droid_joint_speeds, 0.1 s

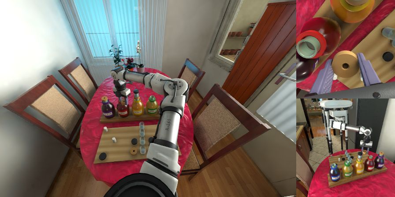R joints 38 105 -97 85 106 -84 86, 812 50 986, 0 0 -100, -64 -76 0, 42. Torso joints 668. Base. Head -11 40. Camera 253 -17 1469, 75 -15 -64, -20 -98 0

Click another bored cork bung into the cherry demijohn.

[-0.49, -0.07, 0.07, -0.89, -0.01, -0.30, -0.72, 0.82, 0.000, 0.000, 0.000, 0.00, 0.00, 0.00]
